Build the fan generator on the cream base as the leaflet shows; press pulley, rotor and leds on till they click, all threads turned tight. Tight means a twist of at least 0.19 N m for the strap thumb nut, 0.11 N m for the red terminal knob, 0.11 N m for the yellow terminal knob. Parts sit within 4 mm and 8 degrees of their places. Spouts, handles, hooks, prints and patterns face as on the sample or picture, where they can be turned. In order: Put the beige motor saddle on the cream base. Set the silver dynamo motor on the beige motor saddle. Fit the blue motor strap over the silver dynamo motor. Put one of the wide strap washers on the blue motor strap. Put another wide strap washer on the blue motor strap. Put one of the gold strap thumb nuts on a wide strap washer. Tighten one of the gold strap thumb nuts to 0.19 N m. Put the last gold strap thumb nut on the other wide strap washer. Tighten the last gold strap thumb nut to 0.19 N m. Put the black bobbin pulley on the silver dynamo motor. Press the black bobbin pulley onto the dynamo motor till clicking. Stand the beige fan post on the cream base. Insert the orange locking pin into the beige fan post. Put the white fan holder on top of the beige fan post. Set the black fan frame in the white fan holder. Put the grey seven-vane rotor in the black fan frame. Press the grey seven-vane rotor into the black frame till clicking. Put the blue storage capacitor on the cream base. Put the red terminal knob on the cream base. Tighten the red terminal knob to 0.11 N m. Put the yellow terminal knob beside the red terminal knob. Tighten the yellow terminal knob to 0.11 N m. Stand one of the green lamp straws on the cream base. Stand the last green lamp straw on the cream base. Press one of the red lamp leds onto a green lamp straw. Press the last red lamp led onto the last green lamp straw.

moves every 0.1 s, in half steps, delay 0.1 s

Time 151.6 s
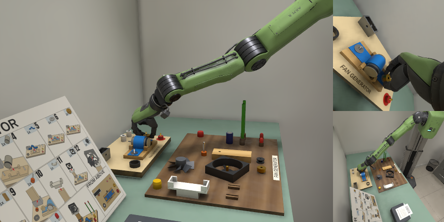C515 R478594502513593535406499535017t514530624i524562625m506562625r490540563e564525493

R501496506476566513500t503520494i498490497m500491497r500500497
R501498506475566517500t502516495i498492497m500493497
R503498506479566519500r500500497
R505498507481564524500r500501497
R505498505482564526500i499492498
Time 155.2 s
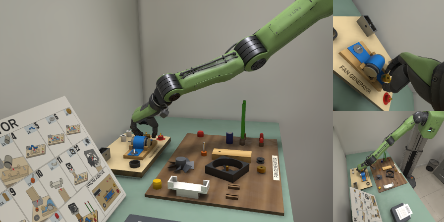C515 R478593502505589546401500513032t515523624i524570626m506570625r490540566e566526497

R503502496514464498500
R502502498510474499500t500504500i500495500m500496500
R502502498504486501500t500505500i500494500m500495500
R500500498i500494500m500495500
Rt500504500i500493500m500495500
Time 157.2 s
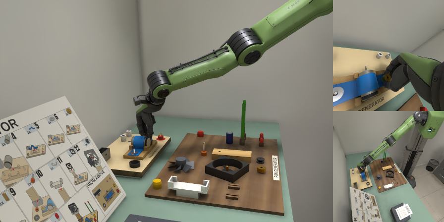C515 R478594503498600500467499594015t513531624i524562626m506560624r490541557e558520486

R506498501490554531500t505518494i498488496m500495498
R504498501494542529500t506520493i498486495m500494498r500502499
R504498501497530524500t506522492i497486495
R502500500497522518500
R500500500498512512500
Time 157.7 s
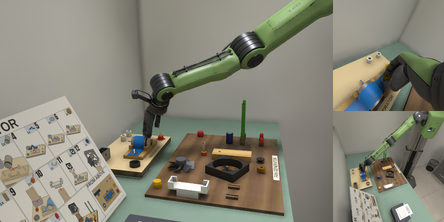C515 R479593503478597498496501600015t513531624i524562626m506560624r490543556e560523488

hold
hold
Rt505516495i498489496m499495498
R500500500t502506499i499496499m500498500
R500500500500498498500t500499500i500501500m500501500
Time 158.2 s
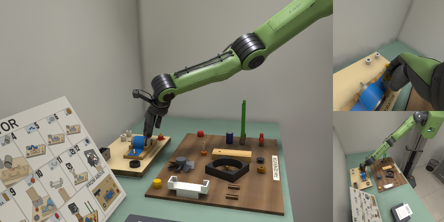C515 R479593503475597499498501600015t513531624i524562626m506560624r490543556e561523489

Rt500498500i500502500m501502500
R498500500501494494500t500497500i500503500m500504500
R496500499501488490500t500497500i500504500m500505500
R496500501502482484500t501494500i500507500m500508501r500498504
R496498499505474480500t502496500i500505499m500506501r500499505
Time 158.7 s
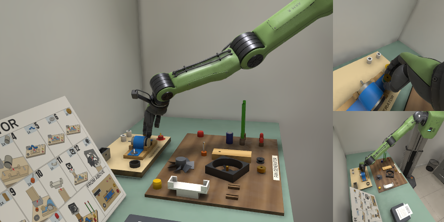C515 R478594503485599498488501599029t513525624i524569626m506568624r490542558e559522487

R496498499508462475500r500499505
R494498499508450471500r500499506
R494500499512440469500
R494500497516436472500r500499504
R497500495520432473500
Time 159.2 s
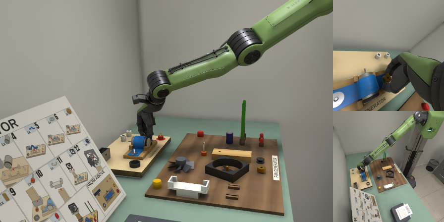C515 R478593503509599507442499582032t514524624i524571625m506570625r490540565e558520487

R497500494522430475500
R499502494523428479500
R499502494527430482500
R501502494526430486500
R503502494526434489500
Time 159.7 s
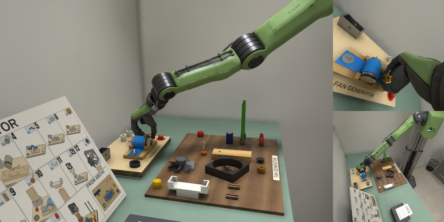C515 R478593503513593534407500537032t514523624i524571625m506570625r490540566e563524493

R505504495523442493500
R503502494519454497500
R503502496514464500500
R503500496510474499500t501503500i500497500m500496500
R502502498506486501500i500496500
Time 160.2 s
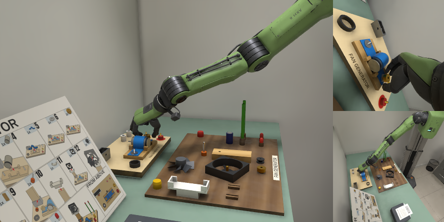C515 R478593502499586551400500498031t515524624i524570625m506569625r490540566e569527501

Rt500504500m500496500
R500500500500502500500i500496500m500496500
R498500500498504500500t500503500i500496500m500496500
R498500500496510499500i500496500m500496500
R498500500494518501500t500503500i500496500m500496500
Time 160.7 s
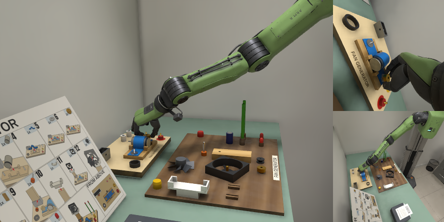C515 R478594502500586551400500499020t515528624i524564625m506563625r490540566e569527501

R500498502490528501500t500498500i500501500m500495500
R498498502486536502500t501504499i500498499m500498499
R497498504481548503500t502513496i499494498m500495497r500500498
R499498504477558507500t503522493i498489497m499491495r500500497
R499496504474564511500i498491497
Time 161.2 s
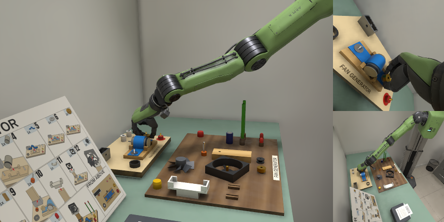C515 R478594503513593535406500535017t515530623i524563625m506561624r490540564e563525493

R499496504476566515500t503521493i498490497m499490496r500500497
R501496504475566517500i499489496m500491496r500500497
R501496504479566521500t503521493i499488496m500490496
R503496505481566524500r500500497
R504498503482564526500
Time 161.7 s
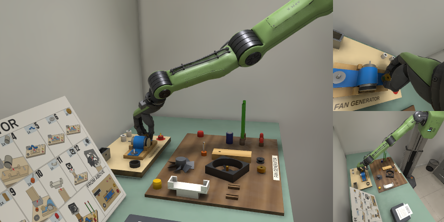C515 R478594503510599507442500581016t515530624i524562625m506560624r490540560e558520487

R504498503486564530500t502522493m500491497r500501497
R506498501487562533500
R506500501492552531500
R504500501494542527500r499501499
R504500501495532523500
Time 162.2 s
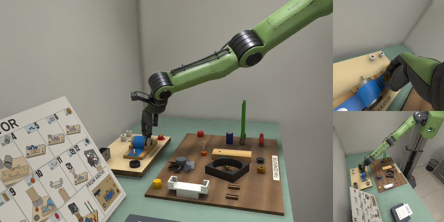C515 R478594503484599498488500599015t513530624i524561625m507560624r490542557e559522487

R502500498495522520500
R500500500498512512500t505522492r500501499
R500500500
hold
hold
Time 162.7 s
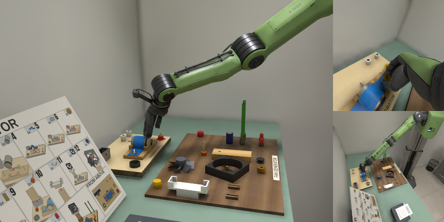C515 R479594503475597499499501600015t514530624i524561625m507560624r490543556e561523489

Rt504517495i498492498m499494498
R500500500500498498500t501506498i499497499m500498499
Rt500499500i500501500m500501500
R500500500500498498500t500498500i500502500m501502500
R498500500501494496500t500497500i500503500m500503500
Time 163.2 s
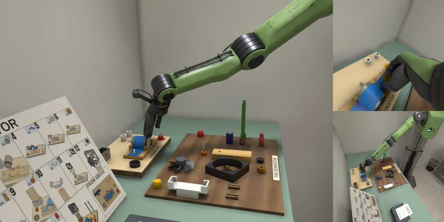C515 R479594503476597499498501600019t514528624i524563625m507561624r490543555e561523488

R496500499501488490500t500496500i500504500m500504500
R496500499502480484500t501495500i500505500m500508501r500498504
R496498499505472480500i500504500m500507501r500499505
R496498499508462475500t501498500i500503500r500500506
R494498499508452471500r500499506
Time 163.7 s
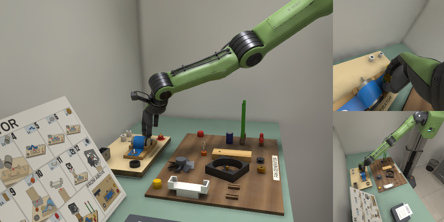C515 R478594503491600498477500597031t514523624i524569625m507570625r490542560e559521487

R494500499512442469500
R494500497516434470500r500498504
R497500495518432472500
R497500494522430475500
R499502494523428479500
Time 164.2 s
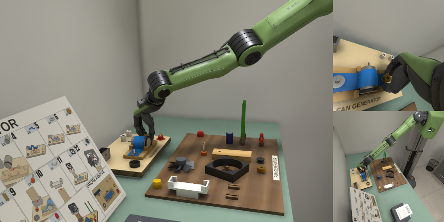C515 R478593503515597518423500564032t514523624i524570625m507570625r490540566e559521488

R499502494527430484500
R501502494526430487500
R503502492526434489500
R505502493523444493500
R503502494519454497500
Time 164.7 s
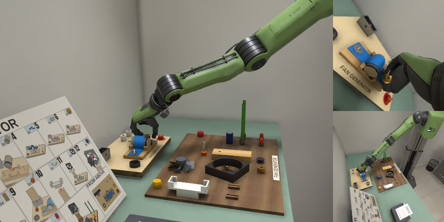C515 R478593502505589546401500513032t514523624i524570625m507570625r490540566e566526497

R503502496514464498500
R502502498510474499500t501503500i500496500m500496500
R500502498506486501500t501504500m500495500
Ri500496500
R500500500t500503500i500496500m500495500
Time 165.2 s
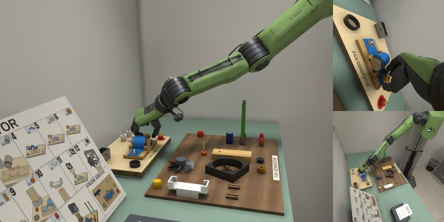C515 R478594502498586552400500496025t515526624i524566625m507566625r490540566e569527502

R500500500498504500500t500503500i500496500m500495500
R500500500496510499500i500495500m500495500
R500500500494518501500t500503500i500501500m499500500
R500498502490528501500t500504499i499498499m499498499
R499498504486538502500t502513497i499494498m499493497r500501498
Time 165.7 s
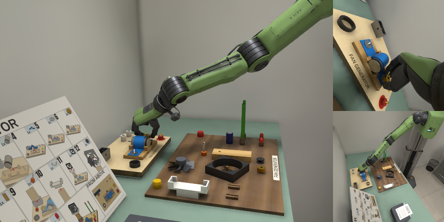C515 R478594502505589546401500512019t515529624i524564625m506563626r490540566e568527499

R497498504481548503500t503520493i498488496m500488495r501500497
R497498504477558507500t503521493i498488496m500488495
R499496504474564511500t502522492i498487496m500488495r500500497
R499496504476566515500r500500497
R501496506477566517500r500500497
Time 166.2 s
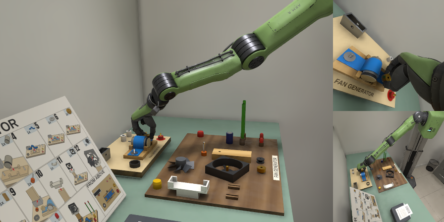C515 R478594503515596523417500556016t515530624i524562625m507561625r490540562e561523490

R501498504479566521500i498488496r500500497
R503498505481566524500
R504498503482564526500t503520494i498490497m499491497r500501497
R504498503486564528500t503517494i498491497m499492497
R506498501488560531500t503520493i498490496m499492497
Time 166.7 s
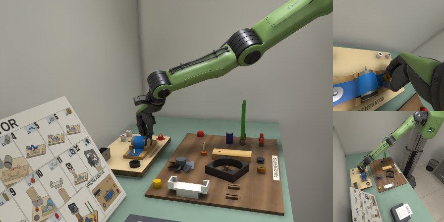C515 R478594503500600500462500593016t515530624i524562625m506560624r490541557e558520486

R506500501492552531500t503522492i498488496m499491496r500501499
R504500501494544529500t503519494i498490496m500492497
R504500499495532523500t503521493i498489496r500501499
R502500498497522518500t503522492i498488496m500492497r500501499
R500500500498512512500t503519494i498490497m499493498
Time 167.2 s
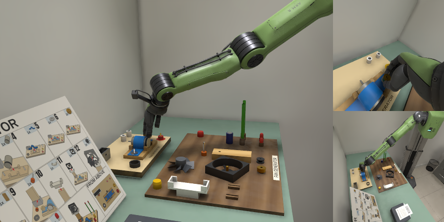C515 R479594503478597498496501600015t515530624i524562625m506560624r490542556e561523488

R500500500t502515495i499492497m500495499
Rt503518495i499491497m500494499
Rt503516495m500495499
Rt502512497i499494498m500496499
Rt500504499i499498499m500499499
Rt500499500i500501500m500501500
R498500500500498498500t500498500i500502500m500502500
Rt500497500i500503500m500503500
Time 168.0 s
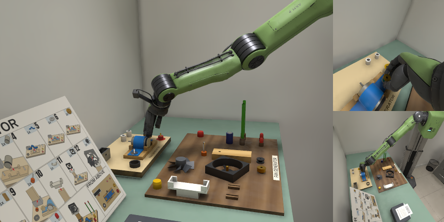C515 R479594503476597498498501600019t514528624i524563625m506561624r490543556e561523488

R498500500501494494500t500496500i500504500m500504500
R498500500501488490500t500495500i500506500m500508500r500498504
R496498499502480484500t500497500m500507501r500497506
R496498499505474480500r500498508
R496498501508462475500t501500500
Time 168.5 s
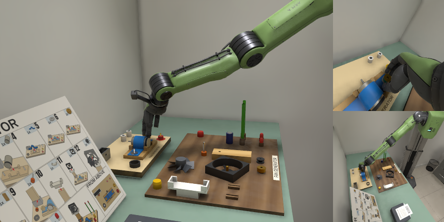C515 R478594503487599498485500599032t514523624i524570625m506570625r490540561e559521487

R496500499510450471500r500500504
R494500497512440469500
R494500497514436472500
R495498495518432472500r500500501
R497500494522430475500
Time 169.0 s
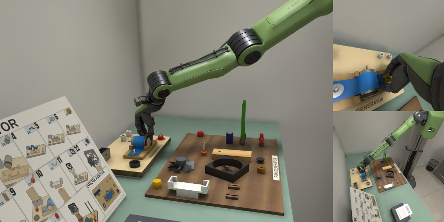C515 R478593503511599509437500578032t515523624i524570625m506570625r490540565e558520487

R499502494525430479500
R501502494527430484500
R501502494526432486500
R503504492526434489500
R503502494523442493500
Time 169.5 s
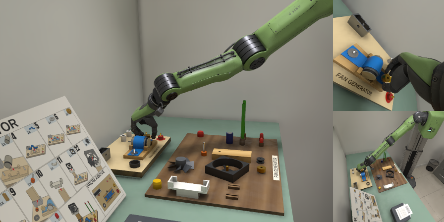C515 R478593503510591540404500527032t515523624i524570625m506570625r490540566e565525495

R505502495519452497500
R503502496514464498500
R503502496510474499500t500504500i500496500m500496500
Ri500495500m500495500
Rt500504500m500495500
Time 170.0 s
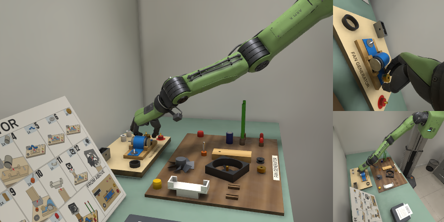C515 R478594502498586552400500497025t515526624i524566625m506566625r490540566e569527502

Rt500504500i500495500m500495500
R500500500i500495500m500495500
R500500500496508501500t500503500i500495500m500495500
R500500502492518501500i499498499m500498499
R500500502490528501500t501512497i498494498m500495498r500501498
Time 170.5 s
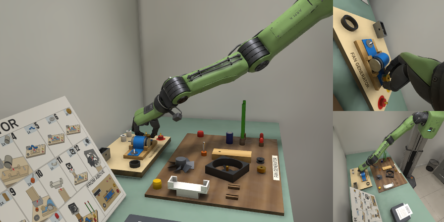C515 R478594502501587549400499503019t515528625i524563626m506562626r490540566e568527500

R497500504486538500500t502521493i498491497m499491496r500500497
R497498504481550503500t503523491i498489496m499489495
R497496506477558507500t503524492i498487496m499489495r500500497
R497496506474564511500t503519494i498489497m500491497r500500497
R499496506476566515500t502517495i499490497m500493497
